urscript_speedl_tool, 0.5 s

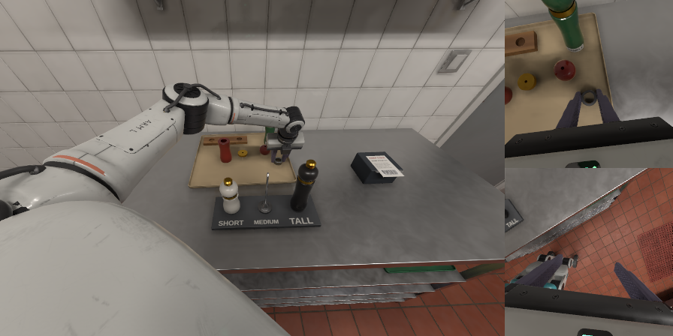R 475 179 -24, 0 100 0, 81 0 -59, 128. L 113 480 572, -2 92 39, 100 0 6, 37. Base. Head 36 43. Camera 503, 0 68 73, 100 0 0

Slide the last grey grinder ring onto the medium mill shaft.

speedl(in_tool([0.000, 0.000, 0.000, 0.00, 0.00, 0.00]), a=5) # right
rq_move(0) # right
speedl(in_tool([0.017, -0.001, -0.056, 0.00, 0.00, 0.00]), a=5) # left
rq_move(201) # left
set_base([0.000, 0.000, 0.000])
set_head([0.00, 0.00])
